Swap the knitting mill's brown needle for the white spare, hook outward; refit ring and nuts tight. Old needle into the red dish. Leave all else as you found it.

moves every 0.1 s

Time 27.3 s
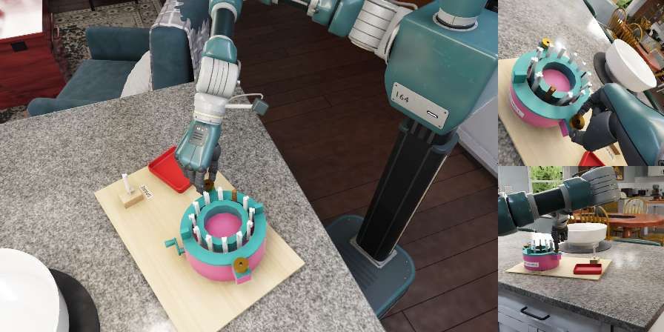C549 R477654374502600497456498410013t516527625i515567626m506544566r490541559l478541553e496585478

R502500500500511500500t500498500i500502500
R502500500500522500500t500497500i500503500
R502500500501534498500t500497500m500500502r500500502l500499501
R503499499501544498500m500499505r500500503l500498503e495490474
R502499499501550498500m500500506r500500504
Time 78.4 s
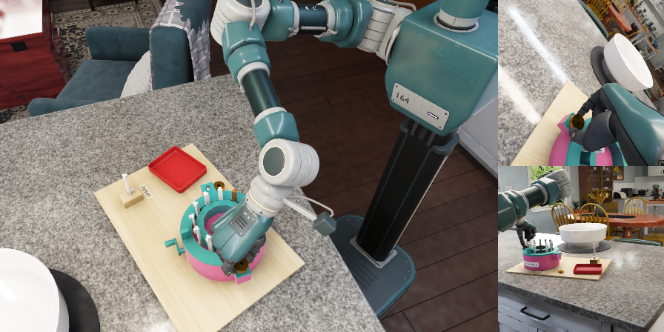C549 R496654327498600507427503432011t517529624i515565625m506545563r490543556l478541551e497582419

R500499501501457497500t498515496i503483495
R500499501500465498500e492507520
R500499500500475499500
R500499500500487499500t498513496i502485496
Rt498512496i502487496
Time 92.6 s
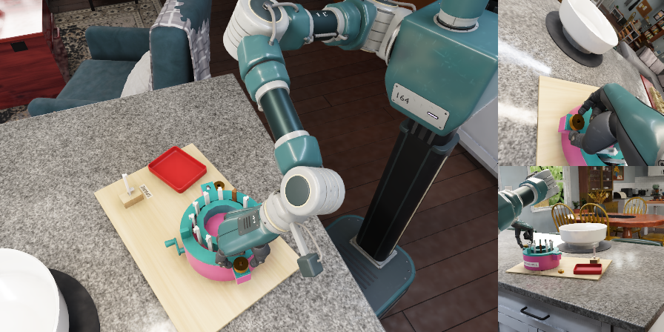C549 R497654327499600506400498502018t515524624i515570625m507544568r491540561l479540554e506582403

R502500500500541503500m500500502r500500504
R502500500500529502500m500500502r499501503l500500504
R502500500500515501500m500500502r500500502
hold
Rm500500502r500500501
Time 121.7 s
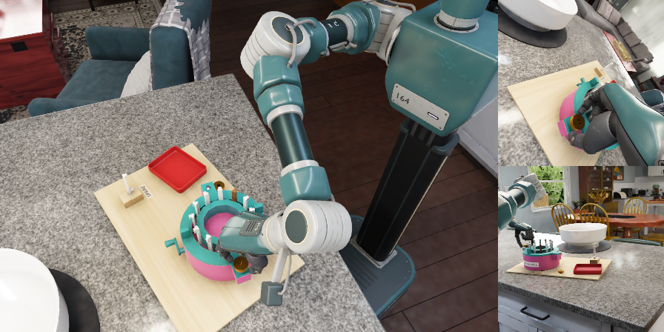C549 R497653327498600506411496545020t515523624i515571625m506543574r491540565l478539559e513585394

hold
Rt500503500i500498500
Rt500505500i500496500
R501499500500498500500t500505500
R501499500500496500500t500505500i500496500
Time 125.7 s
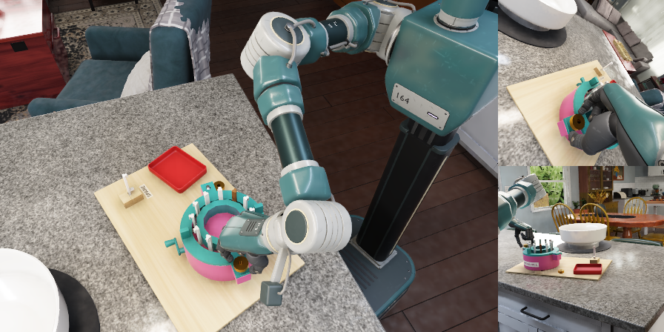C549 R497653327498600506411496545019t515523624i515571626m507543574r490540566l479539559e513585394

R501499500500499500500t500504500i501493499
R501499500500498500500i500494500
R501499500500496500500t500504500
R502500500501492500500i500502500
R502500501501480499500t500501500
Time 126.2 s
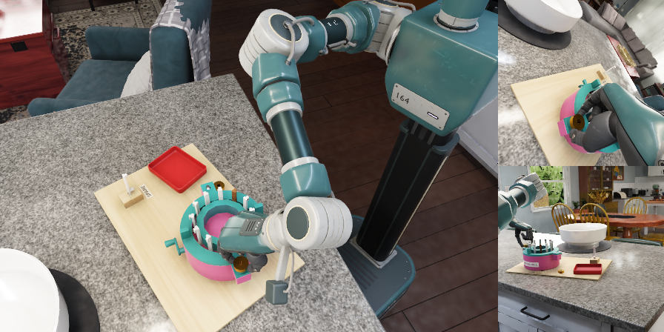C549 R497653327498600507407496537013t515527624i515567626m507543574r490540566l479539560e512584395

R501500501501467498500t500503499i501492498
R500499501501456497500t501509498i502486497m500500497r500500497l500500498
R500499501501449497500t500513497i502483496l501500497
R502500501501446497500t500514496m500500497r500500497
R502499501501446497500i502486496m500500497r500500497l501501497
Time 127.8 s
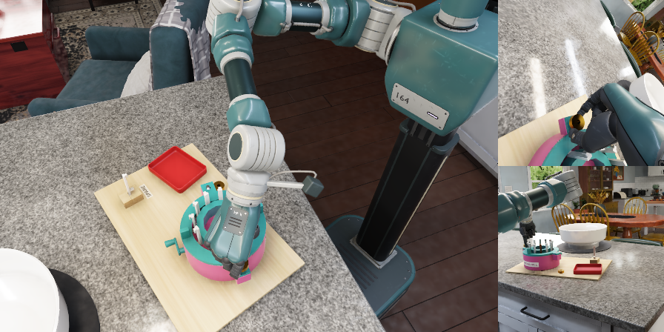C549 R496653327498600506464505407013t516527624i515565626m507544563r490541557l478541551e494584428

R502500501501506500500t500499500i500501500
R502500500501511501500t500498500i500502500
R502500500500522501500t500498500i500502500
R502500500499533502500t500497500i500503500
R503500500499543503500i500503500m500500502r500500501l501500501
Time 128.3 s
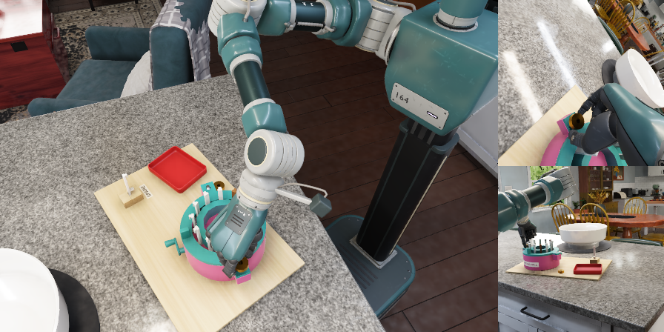C549 R496653327499600506432504427017t516524624i515569626m507543564r491540558l478540552e496581424

R503499499499550503500t499499500m500500506r499500503l500500503e519491461
R502499499499553503500m499500506r499499504
R502499499499553504500m499500506r499500506
R502500500500553504500m499500504r500501504l500500502
R502500500500552503500m500500502r500501503
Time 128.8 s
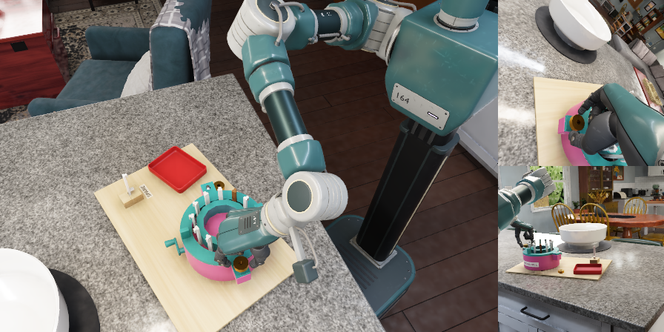C549 R496653327498600506401497511019t516523624i515571626m506543572r490540564l478540556e507580403

R502500500500541502500t500499501m500501502r500500502l500500502
R503500500500528502500
R502499501500515501500l501500502
hold
hold
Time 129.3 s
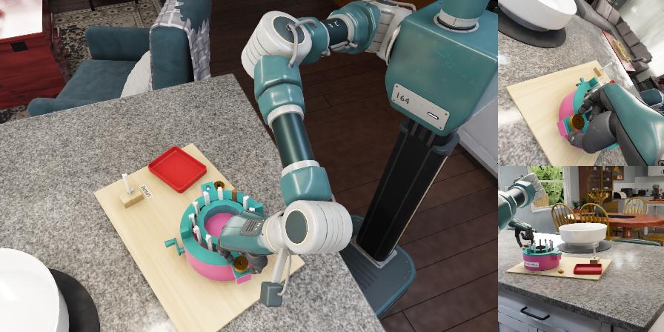C549 R497653327498600507411495545020t515522625i515571626m506544574r490540566l479540559e513584393

Rl500499501
Rt500505500i500496500
R501500500500499500500t500507500i500494500
R501500500500498500500i500494500
R501500500500496500500t500505499i500496499
R501500501500492500500t500509497i501492497m500500498r500500498l501500498
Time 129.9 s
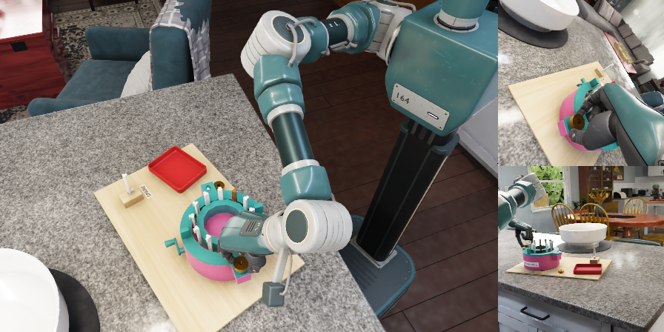C549 R497653327498600507410496542012t516528625i515567626m506544574r490540566l478539560e513584394

R501500501500480499500t501514496i502487496m500500497r500500497
R501499501501467498500t501514496i502486496m500500497r500500497l501500497
R501499501501456497500m500500497r500500497
R501499501501449497500m500500497r500500497l501500497
R501499501501446497500t500514496m500500497r500500497
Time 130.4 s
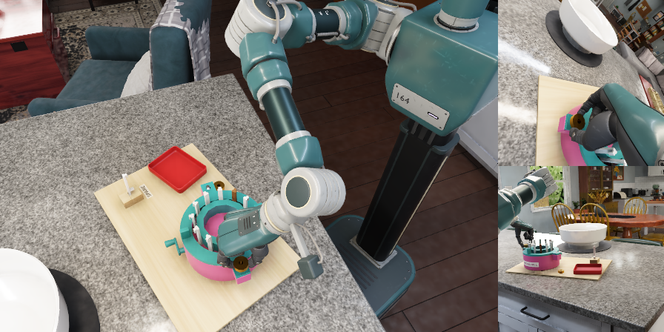C549 R497653327498600507401500483011t516529624i515565625m506544569r490540562l479539556e504579407

R501499500501446497500m500500497r500500497l500500498
R501499500501446496500m500500497r500501497l500500498
R501499500501448496500
R501498500500458497500m500500497r500501498l500501498e488511526
R501498500499471498500
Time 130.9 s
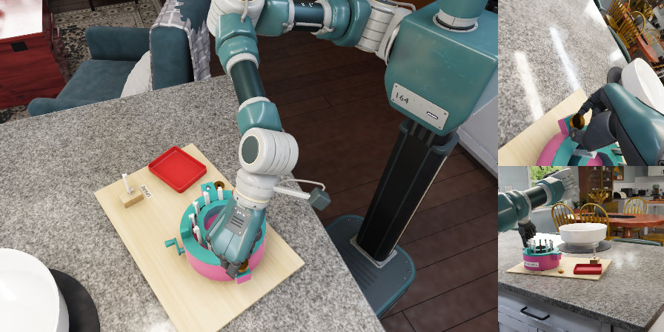C549 R496653327498600507452505412011t516529624i515565625m506544565r490541558l479540553e495582426

R501498500500485499500
Rt499514496m500501499r499501499l500501499
R501499499500499500500
hold
R501498500r500502499l500501500
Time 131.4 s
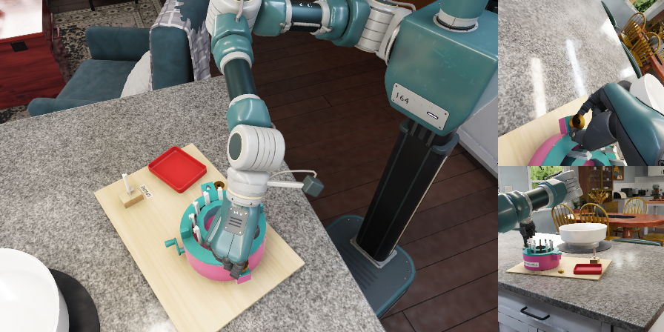C549 R496653327498600506465505406011t516529624i515565625m506545563r490541556l478541551e494584428

Rt499511497i501490498r500501499
R501499500500502500500t500504499i501497499r500499500
R501500500500503500500t500499500i500501500l500499500
R501500500501506500500t500499500i500501500
R502500500501511501500t500499500i500502500
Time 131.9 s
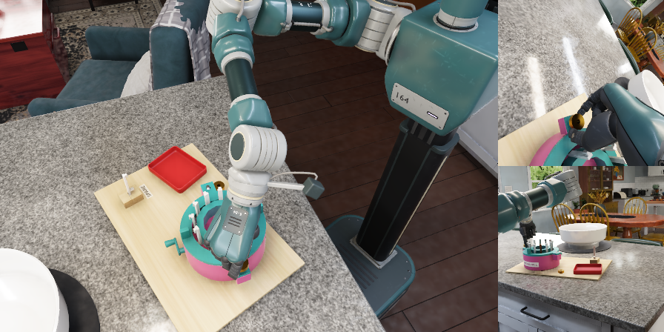C549 R496653327498600507459505409014t516527625i515567625m506545563r490541556l478541551e494583428

R503500500500522501500t500498500i500502500
R503500500499533502500t500497500i500503500
R502500500499544503500t500496500m500499502r500500502l501500501e514489470
R502500500499550503500t499497500m500499505r500500504l501498503
R502499499499553503500t499499500m500498507r500501505l501499505
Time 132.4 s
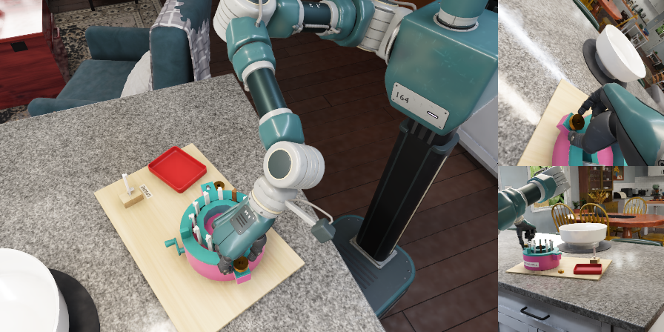C549 R496653327499600506410501456019t516523625i515570625m506544567r490541559l478540553e500579416

R502500500500553503500i500501500m500499507r500499505
R502500500500553504500m500500506r500499505l500500502
R503500500500551504500l500500502
R503500500499541503500r500500502
R503500500500529501500r500500502l500500502
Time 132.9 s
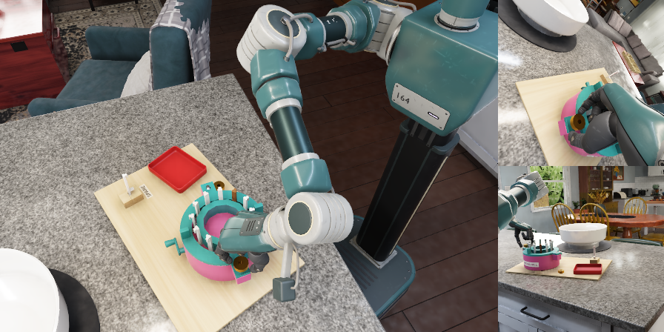C549 R497653327498600506407496537019t515523625i515571625m506543574r490540565l478540558e511583396

R501499501500515501500r500500501
Rm500500501l501500501
R501500501l501500501
hold
Rt500504500i500498500
Rt500506500i500496500
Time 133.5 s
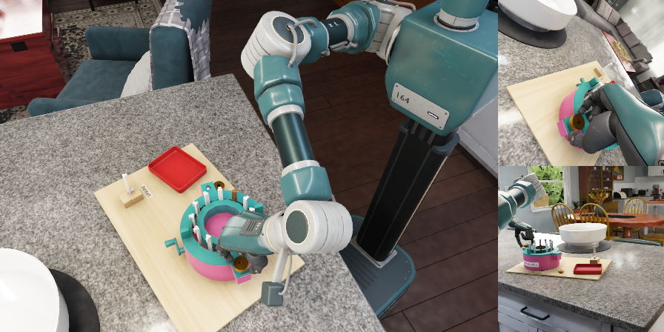C549 R497653327498600507411495545018t515524625i515571625m506543574r490540566l479539559e513584393

R501500500500499500500t500506500
R501499500500496499500i500496500
R501499501500492499500t500500499i500496500
R501499501500480499500t500504498i500497499
R501500501501467498500t500510497i501492498m500500497r500500498l500500498
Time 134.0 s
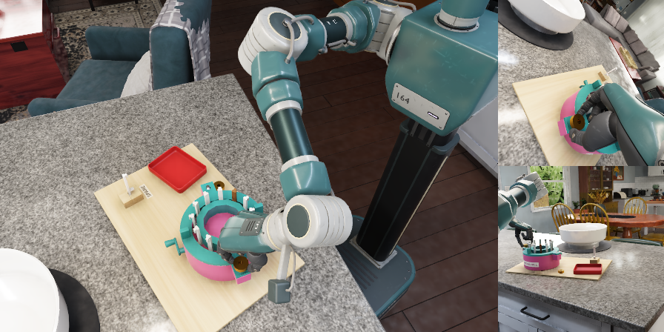C549 R497653327498600507405496532012t516528624i515567625m506543574r490540566l479539559e511583396

R501499501501455497500t500515496i501488496r500500497
R501499501501449497500i502488496m500500497r500500497l501500497
R501499501501446497500i502488497m500500497r500500497
R501499501501446497500m500500497r500500497l501501498e478500543
R501499500501446497500m500500497r500500497l500500498
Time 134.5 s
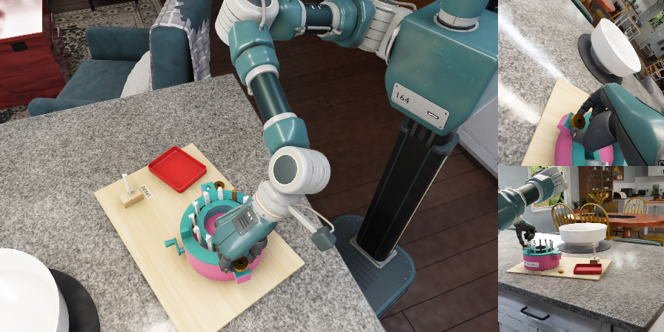C549 R497653327498600507415502447010t515530624i516566625m507543569r490540562l479540556e500579416

R500499500500448497500m500500497r500500497l500500498
R500499500500458497500
R500499500500471498500i501487496m500500497r500501497l500501498
R501499499500485499500
hold
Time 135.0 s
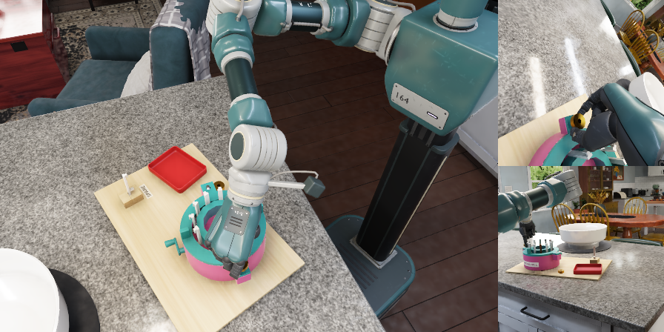C549 R496653327498600507464505407010t515530624i515566625m507543565r490541557l479541552e494584428

Rt501513497m500501498r500501499l500501499
hold
R500499500500500500500
R500493500m500501499r499501499l500500499
R499488498500501500500
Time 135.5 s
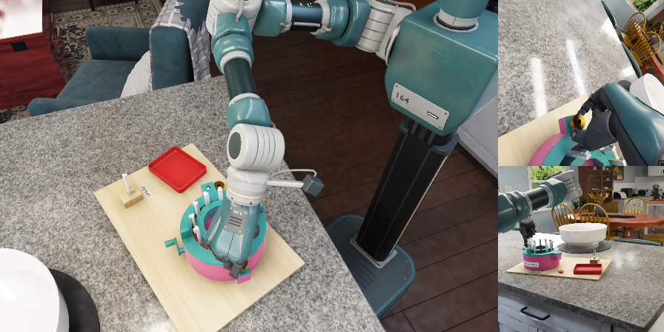C549 R496652327498600506465505407011t515529624i515566625m507545563r490542556l478542551e494584428

R491488491500504500500
R483494482500508500500
R474505475500513500500e508505472
R471516472500515500500
R472526474500516501500
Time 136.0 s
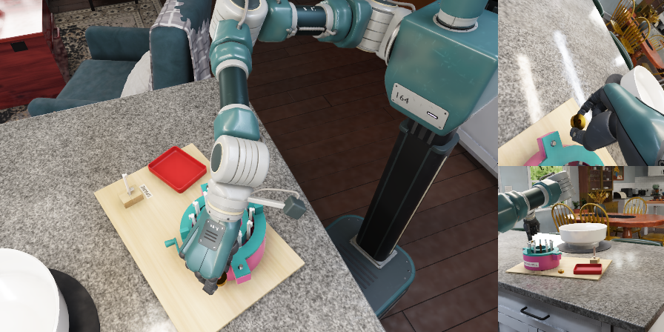C549 R486652318500600507450506413011t515529624i515566625m507545562r490542556l478542551e497585418

R476532479500515501500
R482531484500513501500
R487527488500510501500
R492521492500507501500
R495517495499504500500
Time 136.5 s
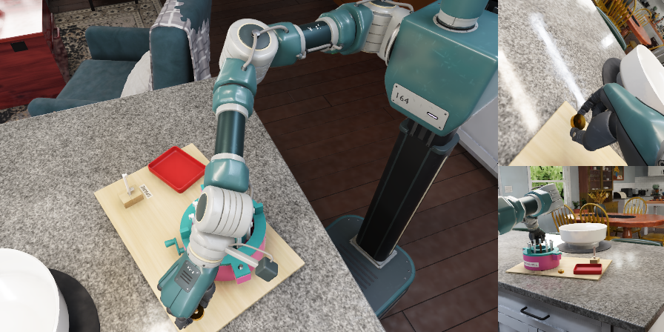C549 R476667310501600508434506426011t515529624i515566625m507545562r490542556l478542551e502595406

R498514498499502500500
R500514499
R502513500500500501500
R502512500
hold
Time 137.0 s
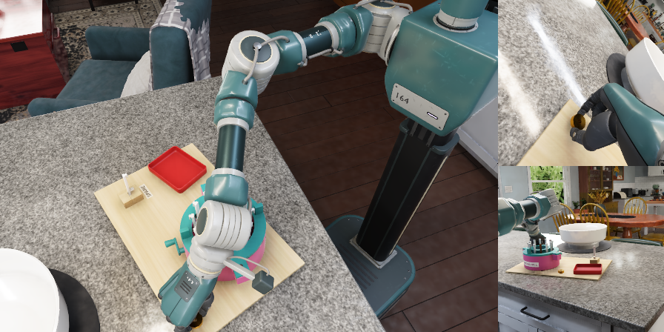C549 R475674309501600507432506427011t515529624i515566625m507545562r490542556l478542551e502599404

hold
R502500500
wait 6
Rt501507498i501494499
Rt500499500i500499500
R502500500i500501500
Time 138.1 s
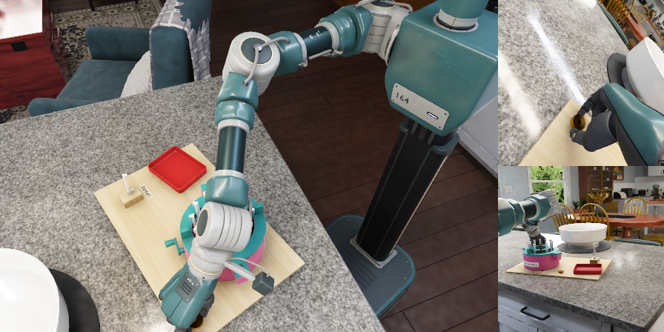C549 R475675309500600507432505427013t515527625i515566625m507545562r490542556l478542551e502599404

Rt500499500i500502500
Rt500499500i500503500
Rt500498500i500504500
Rt500497500i500505500
Rt500498500
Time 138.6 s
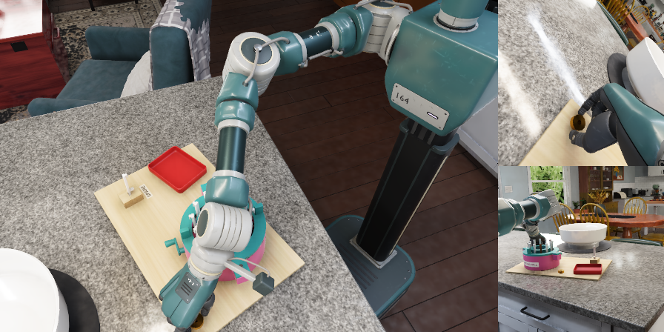C549 R476675309500600507432505427018t515524625i515569624m507545562r490542556l478542551e502599404

Ri500504501
hold
R502497500
R502492500
R501485499500501500500t501499500m500500501r500500501l500500501
R501478497500502499500t501498500i500498500m500499505r500500503l500499504
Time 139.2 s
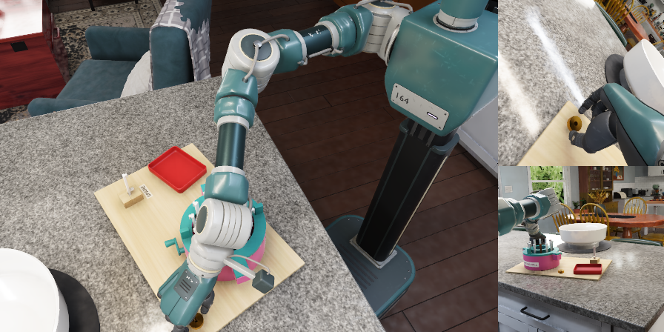C549 R475671309501600507432505427020t515524625i515572625m507545563r490542557l478542551e502598404

R501478494499503499500t500498500m500498507r500499503l501497504
R502484491498505499500t500499500i500499500m500498508r500499506l501499504
R501491492498505499500m500500506l500501503
Rm500500504l500500503
R501498499r500500502l500500502
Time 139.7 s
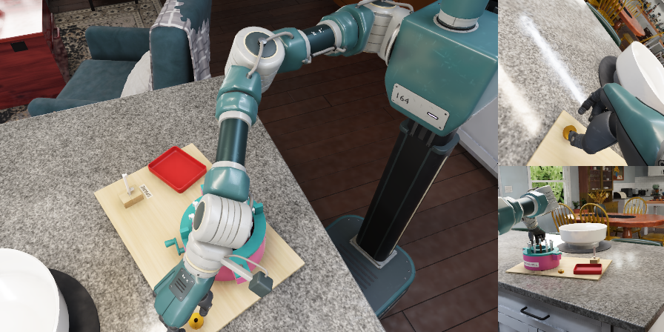C549 R475665305503600505427505431020t515522625i515571625m507543573r490541563l478540557e504596402

Rr500500502
R502499500r500500502l501500501
Rm499501501
hold
Rt500496501i500505501m500500505
Rt500486502i501514502m499504521
Rt500475500i503523501m498525542
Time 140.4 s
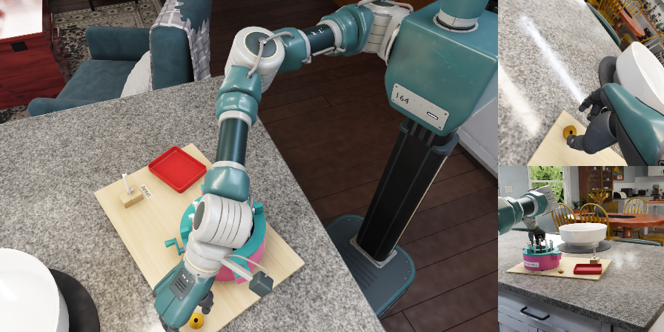C549 R475665305503600505427505431035t515513626i516582627m505545590r490541565l479540559e504596402

Rt500472497i507526498m498548542l500499501
Rt500480497i504517498m501556526r500499501
Rt500489498i505510498m502535507
Rm502517500
hold
